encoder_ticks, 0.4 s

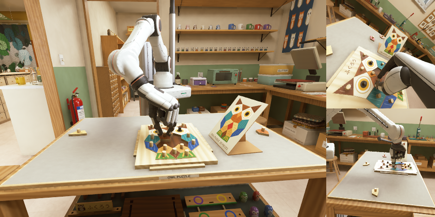R joints 40 51 72 19 79 -137, 632 -305 873, 0 0 -100, 58 82 0, 2, tips 21 50 177, 23 84 179, 10 64 91, -14 59 82, -31 59 74. Torso joints 545. Base. Camera 1107 -564 1119, -85 45 -27, 48 88 -1
2501,2630,2868,2262,2943,489,2,21,50,177,23,84,179,10,64,91,-14,59,82,-31,59,74,545,0,0,2048

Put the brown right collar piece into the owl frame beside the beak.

2495,2606,2877,2248,2969,473,21,21,35,177,21,98,179,10,60,98,-14,59,86,-30,56,78,545,0,0,2048
